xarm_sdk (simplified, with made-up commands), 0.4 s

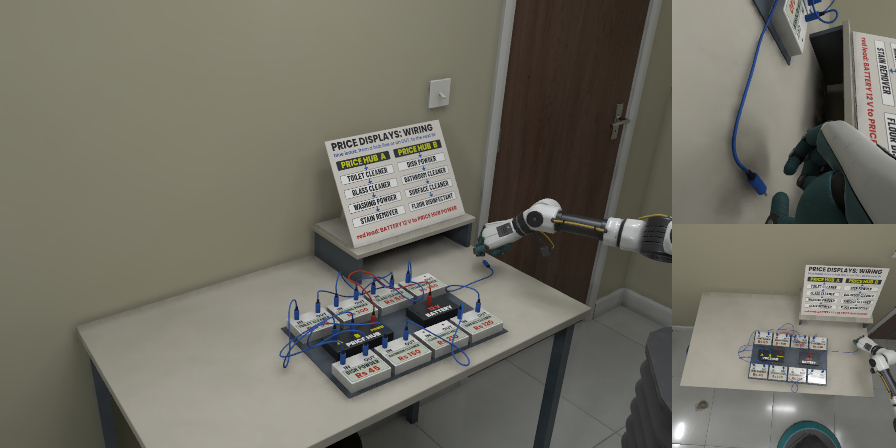R 476 -679 36, 26 -51 -82, 89 46 0, 9, tips 18 30 107, 17 65 108, 7 44 74, -10 40 66, -22 39 60. Base. Camera 465 1041 899, 24 -87 -42, -96 -27 2
arm.set_servo_cartesian([476.2, -678.9, 35.6, -179.9, 34.6, 117.2])
arm.set_gripper_position(82)
arm.move_thumb(17.6, 30.0, 106.6)
arm.move_index(17.5, 64.7, 108.1)
arm.move_middle(6.6, 43.8, 73.6)
arm.move_ring(-9.8, 40.3, 65.9)
arm.move_little(-21.6, 39.3, 59.6)
base.move(0.0, 0.0, 0.0)

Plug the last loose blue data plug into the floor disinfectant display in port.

arm.set_servo_cartesian([476.6, -678.6, 10.0, -180.1, 40.2, 117.6])
arm.set_gripper_position(83)
arm.move_thumb(17.4, 29.2, 106.3)
arm.move_index(17.6, 65.2, 107.3)
arm.move_middle(6.6, 43.9, 73.7)
arm.move_ring(-9.9, 40.5, 65.5)
arm.move_little(-21.4, 39.4, 59.6)
base.move(-0.1, 0.0, 0.0)
